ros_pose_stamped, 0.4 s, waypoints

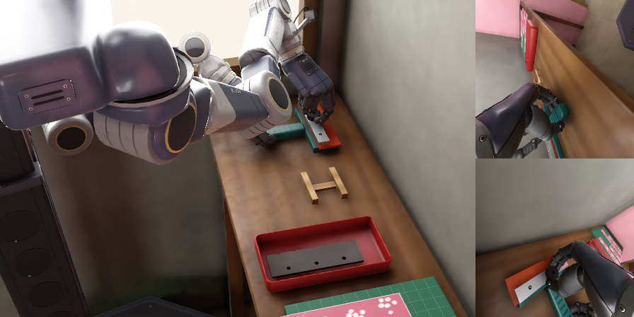R 507 95 851, 0 0 -100, 38 -93 0, 21, tips 15 28 124, 24 65 125, 6 64 125, -10 43 56, -22 42 51. L 399 115 822, 65 2 -76, 10 99 11, 27, tips 15 -25 124, 23 -67 125, 6 -66 125, -10 -43 56, -22 -42 51. Base. Camera -40 -807 1638, 28 70 -66, 92 -40 -3
right_pose: {position: {x: 0.5073, y: 0.0954, z: 0.8508}, orientation: {x: 0.981, y: 0.193, z: -0.002, w: 0.001}}
right_gripper: {position: 0.0212}
right_thumb: {thumb_x: 0.0150, thumb_y: 0.0283, thumb_z: 0.1241}
right_index: {index_x: 0.0239, index_y: 0.0649, index_z: 0.1254}
right_middle: {middle_x: 0.0058, middle_y: 0.0641, middle_z: 0.1249}
right_ring: {ring_x: -0.0098, ring_y: 0.0429, ring_z: 0.0555}
right_little: {little_x: -0.0220, little_y: 0.0421, little_z: 0.0506}
left_pose: {position: {x: 0.3991, y: 0.1152, z: 0.8217}, orientation: {x: 0.066, y: 0.937, z: 0.036, w: 0.342}}
left_gripper: {position: 0.0265}
left_thumb: {thumb_x: 0.0153, thumb_y: -0.0251, thumb_z: 0.1240}
left_index: {index_x: 0.0235, index_y: -0.0667, index_z: 0.1249}
left_middle: {middle_x: 0.0064, middle_y: -0.0665, middle_z: 0.1254}
left_ring: {ring_x: -0.0104, ring_y: -0.0432, ring_z: 0.0557}
left_little: {little_x: -0.0219, little_y: -0.0417, little_z: 0.0508}
base: {forward: 0.0000, left: 0.0000, turn_left: 0.000}

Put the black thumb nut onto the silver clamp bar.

right_pose: {position: {x: 0.5077, y: 0.0948, z: 0.8501}, orientation: {x: 0.950, y: 0.313, z: -0.003, w: 0.002}}
right_gripper: {position: 0.0294}
right_thumb: {thumb_x: 0.0149, thumb_y: 0.0232, thumb_z: 0.1245}
right_index: {index_x: 0.0241, index_y: 0.0698, index_z: 0.1256}
right_middle: {middle_x: 0.0058, middle_y: 0.0686, middle_z: 0.1252}
right_ring: {ring_x: -0.0099, ring_y: 0.0426, ring_z: 0.0556}
right_little: {little_x: -0.0215, little_y: 0.0417, little_z: 0.0507}
left_pose: {position: {x: 0.3986, y: 0.1143, z: 0.8221}, orientation: {x: 0.066, y: 0.937, z: 0.037, w: 0.342}}
left_gripper: {position: 0.0120}
left_thumb: {thumb_x: 0.0166, thumb_y: -0.0591, thumb_z: 0.1110}
left_index: {index_x: 0.0220, index_y: -0.0498, index_z: 0.1190}
left_middle: {middle_x: 0.0055, middle_y: -0.0508, middle_z: 0.1190}
left_ring: {ring_x: -0.0101, ring_y: -0.0427, ring_z: 0.0558}
left_little: {little_x: -0.0213, little_y: -0.0411, little_z: 0.0513}
base: {forward: 0.0002, left: 0.0002, turn_left: 0.000}
